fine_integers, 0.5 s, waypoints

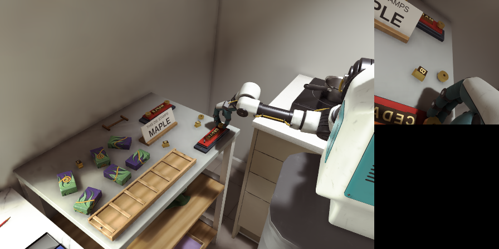R 438 -484 905, 1 1 -100, 89 -45 0, 18, tips 14 30 124, 24 63 125, 6 64 125, -10 41 57, -22 40 52. Base. Camera 144 561 1654, 33 -75 -58, -90 -43 4
43764,-48404,90455,-26694,-16502,-179,1841,1442,2996,12414,2393,6264,12519,642,6410,12494,-982,4130,5702,-2159,4035,5176,0,0,0

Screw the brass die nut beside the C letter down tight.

43804,-48447,90495,-31381,166,-45,341,1704,4628,11919,2217,5480,12246,620,5537,12212,-988,4202,5570,-2168,4157,5131,-8,-1,-1
